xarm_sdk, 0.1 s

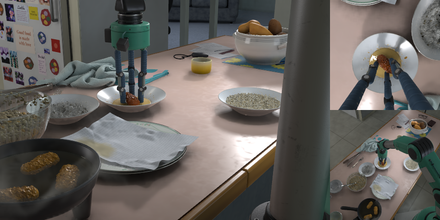R 734 323 31, -1 0 -100, -44 90 0, 39. Camera -374 395 402, 93 -14 -35, -14 -99 1
arm.set_servo_cartesian([734.0, 323.3, 31.2, 179.9, -0.3, -153.9])
arm.set_gripper_position(256)

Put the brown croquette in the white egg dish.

arm.set_servo_cartesian([734.0, 322.9, 28.0, 180.0, 0.1, -153.9])
arm.set_gripper_position(410)
